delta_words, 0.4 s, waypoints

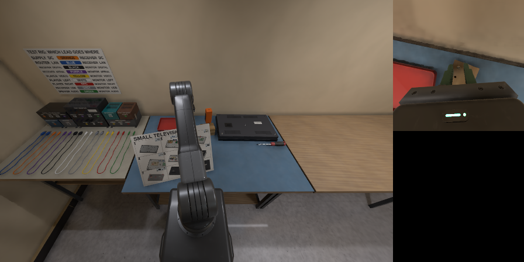R -81 724 916, -10 94 33, 96 0 29, 25. Base. Head 0 45. Camera 757, 0 71 71, 100 0 0

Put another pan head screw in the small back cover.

R down 5 tipaway 0 close 25 B500500500
